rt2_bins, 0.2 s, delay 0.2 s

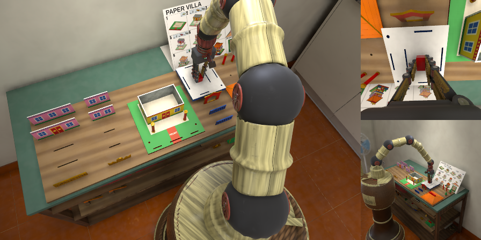R 485 -470 77, 0 0 -100, 42 91 0, 23. Base. Camera 120 173 984, 27 -39 -88, -76 -65 6

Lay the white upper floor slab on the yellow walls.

0 129 133 157 127 128 96 218 128 128 128
